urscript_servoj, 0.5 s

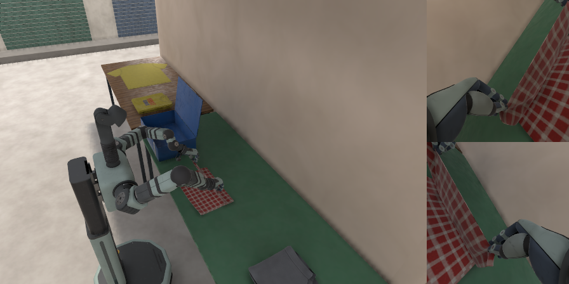R joints 133 24 20 111 2 20 -38, 574 -143 137, 23 8 -97, 90 36 25, 0, tips 12 34 105, 18 42 106, 2 39 106, -11 38 103. L joints 73 45 115 112 67 45 -54, 558 140 136, 23 -4 -97, -95 20 -24, 0, tips 12 -35 105, 18 -41 105, 4 -40 105, -11 -39 102. Torso joints 708. Base. Camera 18 -1154 1330, 37 71 -59, 89 -45 2
servoj([2.3168, 0.4178, 0.3487, 1.9394, 0.0397, 0.3549, -0.6694]) # right
rq_move(255) # right
set_thumb([0.012, 0.034, 0.105]) # right
set_index([0.018, 0.042, 0.106]) # right
set_middle([0.002, 0.039, 0.106]) # right
set_ring([-0.011, 0.038, 0.103]) # right
servoj([1.2707, 0.7795, 2.0022, 1.9597, 1.1720, 0.7775, -0.9466]) # left
rq_move(255) # left
set_thumb([0.012, -0.035, 0.105]) # left
set_index([0.018, -0.041, 0.105]) # left
set_middle([0.004, -0.040, 0.105]) # left
set_ring([-0.011, -0.039, 0.102]) # left
set_torso([0.708])
set_base([0.000, 0.000, 0.0000])

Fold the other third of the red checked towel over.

servoj([2.2174, 0.5025, 0.2934, 2.1046, -0.1780, 0.6723, -0.8785]) # right
set_thumb([0.017, 0.066, 0.088]) # right
set_index([0.016, 0.024, 0.097]) # right
set_middle([0.005, 0.029, 0.100]) # right
set_ring([-0.011, 0.038, 0.102]) # right
servoj([1.0875, 0.9358, 1.9146, 2.1766, 0.7262, 0.9838, -1.1950]) # left
set_thumb([0.016, -0.066, 0.088]) # left
set_index([0.015, -0.023, 0.096]) # left
set_middle([0.004, -0.031, 0.100]) # left
set_base([0.000, 0.000, 0.0001])
